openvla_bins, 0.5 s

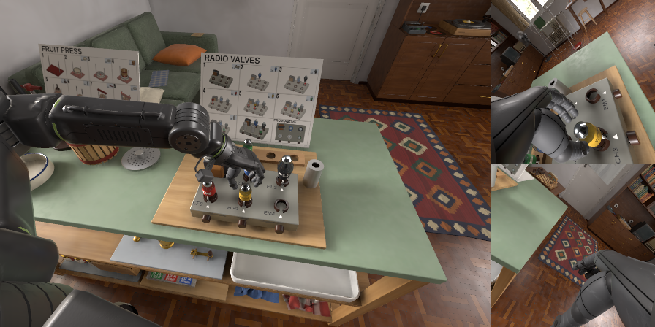R 520 205 289, 0 70 72, 33 -68 66, 81, tips 13 -10 103, 18 89 104, 3 90 105, -11 90 102, -24 88 86. L -1 49 514, 0 69 72, -96 20 -19, 38, tips 11 -15 104, 19 -65 105, 3 -65 105, -10 -60 102, -24 -62 92. Base. Head 19 46. Camera 535, 0 -69 -72

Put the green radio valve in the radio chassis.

128 128 128 128 128 128 255 128 128 128 128 128 128 128 128 128 128 128 128 128 128 128 131 59 155 128 137 138 156 129 127 129 127 129 128 128 128 128 128 126 128 129 127 128 128 128 128 128 128
